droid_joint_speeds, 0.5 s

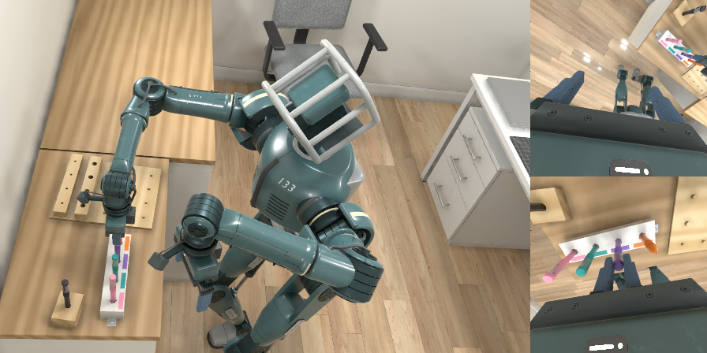R joints 94 27 -99 90 -86 83 -97, 490 -97 155, 0 0 -100, -35 -93 0, 17. L joints 148 39 -125 84 -49 101 -144, 440 253 450, 0 0 -100, 0 -100 0, 110. Torso joints 404. Base. Camera 734 791 1428, -41 -55 -72, -89 42 19

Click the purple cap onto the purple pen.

[-0.02, 0.00, -0.01, -0.01, -0.02, -0.02, -0.01, 1.00, -0.01, -0.01, 0.00, -0.01, 0.00, 0.00, 0.00, 0.00, -0.001, 0.000, 0.000, 0.000]
